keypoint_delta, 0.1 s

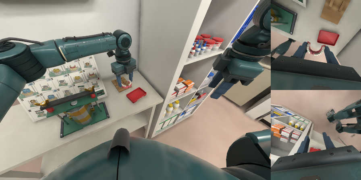R 272 228 225, 0 100 0, -39 0 -92, 46. L -54 330 385, -1 100 -1, 77 1 63, 60. Base. Head -7 46. Camera 500, 0 72 70, 100 0 0

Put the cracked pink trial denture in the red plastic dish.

R500500500500500500500500500 L534544530496499501504501507 B500500500 E501500
